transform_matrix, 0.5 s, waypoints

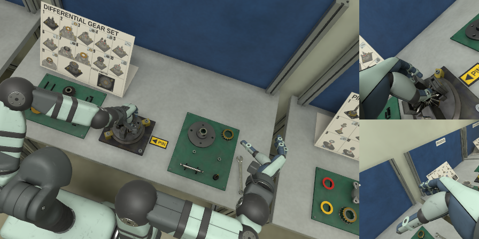R 384 -427 1379, 83 44 -35, 47 -88 -1, 81, tips 13 -10 103, 18 89 104, 3 90 105, -11 90 102. L 484 -26 1001, 0 -21 -98, -100 0 1, 18, tips 13 -19 104, 13 -62 105, 6 -36 61, -8 -34 54. Base. Camera 33 -221 2039, 45 2 -89, 31 -94 13
right matrix: 0.315 0.469 0.825 0.384 0.162 -0.883 0.440 -0.427 0.935 -0.005 -0.354 1.379; gripper: 0.081; thumb: 0.013 -0.010 0.103; index: 0.018 0.089 0.104; middle: 0.003 0.090 0.105; ring: -0.011 0.090 0.102
left matrix: 0.006 -1.000 -0.005 0.484 -0.978 -0.005 -0.210 -0.026 0.210 0.006 -0.978 1.001; gripper: 0.018; thumb: 0.013 -0.019 0.104; index: 0.013 -0.062 0.105; middle: 0.006 -0.036 0.061; ring: -0.008 -0.034 0.054
base: 0.000 0.000 0.000

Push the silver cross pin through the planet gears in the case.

right matrix: 0.316 0.469 0.825 0.384 0.163 -0.883 0.439 -0.427 0.935 -0.004 -0.355 1.379
left matrix: 0.005 -1.000 -0.005 0.484 -0.978 -0.004 -0.209 -0.025 0.209 0.006 -0.978 1.028; gripper: 0.028; thumb: 0.013 -0.011 0.104; index: 0.013 -0.068 0.105; middle: 0.006 -0.037 0.063; ring: -0.008 -0.034 0.056
